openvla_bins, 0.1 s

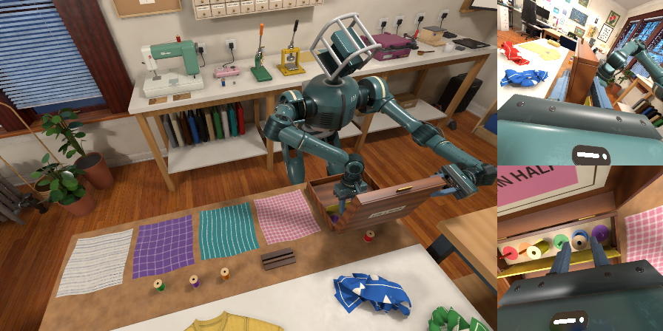R 392 172 924, 10 85 52, -97 20 -13, 36. L 598 72 764, -97 20 -12, -23 -78 58, 40. Base. Camera 864, -6 -72 -69

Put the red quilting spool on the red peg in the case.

122 123 124 128 128 128 84 128 128 128 128 128 128 92 128 128 128
